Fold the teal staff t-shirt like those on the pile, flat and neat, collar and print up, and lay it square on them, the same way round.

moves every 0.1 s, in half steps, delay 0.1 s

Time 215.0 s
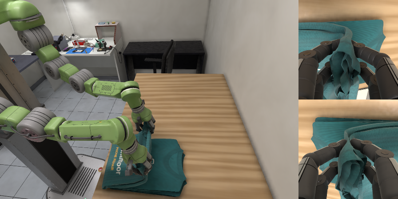C540 R486657337524597498403524509001t518493646i518510648m482513649r482494646e394600352 L491657387524597498597476490002t518503647i518485648m482487647r482506646e409605427

R479498503 L481498503 B508501500
R479498505 L481496505 B509501500
R479500505 L479500505 B509501500
R479498503500502500500 L477500503 B510502500
R475498502 L475498502 B511502500
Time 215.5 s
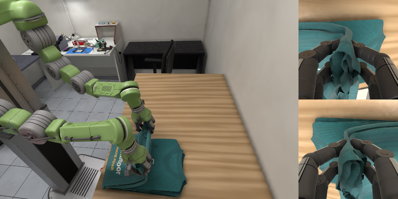C540 R486657337524597498403524509001t518493646i518510648m482513649r482494646e394604352 L490657387524597498597476490002t518503647i518485648m482487647r482506646e410608428

R473498504 L473498504 B512502500
R473498504 L475498506 B512501500
R471498504 L473498504 B512501500
R469500503 L471500504 B513502500
R469498503 L469498503 B514502500
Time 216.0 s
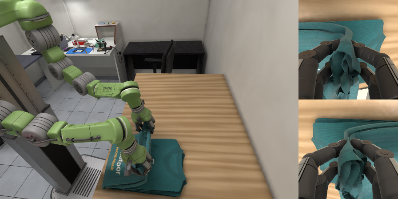C540 R485657336524597497404525510001t518493646i518510648m482513649r482494646e394608352 L490657387524597498597476490002t518503647i518485648m482487647r482506646e411611429

R469498505 L469498505 B515502500
R469500505 L469500505 B515502500
R467500505 L467500505 B515502500
R467498505 L465498505 B516502500
R465498505 L465498505 B516502500
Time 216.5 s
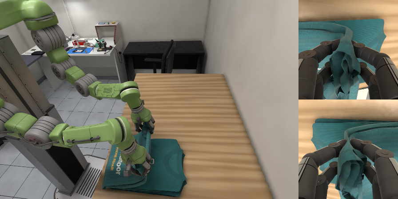C540 R485657336524597497404524510001t518493646i518510648m482513649r482494646e395612352 L490657386524597498597476490002t518503647i518485648m482487647r482506646e412614430

R465498505 L465498505 B517502500
R463500506 L465500507 B517502500
R463498504 L465498505 B517503500
R463498504 L463500504 B517503500
R463498506 L463498506 B517502500
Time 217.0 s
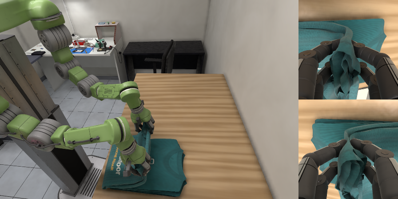C540 R485657336524597497404525510001t518493646i518510648m482513649r482494646e396615352 L490657386524597498597476490002t518503647i518485648m482487647r482506646e415616432

R462500508 L463500506 B517502500
R463500504 L463498504500502500500 B518503500
R463500504 L461500504 B518503500
R463498506 L463500506 B518502500
R463498506 L465500507 B517502500
